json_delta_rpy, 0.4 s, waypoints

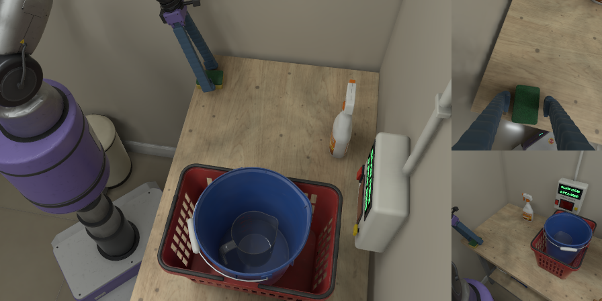R 596 30 43, 17 -24 -95, -60 -79 9, 86. Camera 128 -962 1318, 23 46 -86, 84 -55 -7

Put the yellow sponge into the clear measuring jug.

{"arm": {"position": {"x": 1.0, "y": 0.6, "z": -0.4}, "rotation": {"roll": 0.0, "pitch": 0.2, "yaw": 0.0}, "grip": 0.22}}
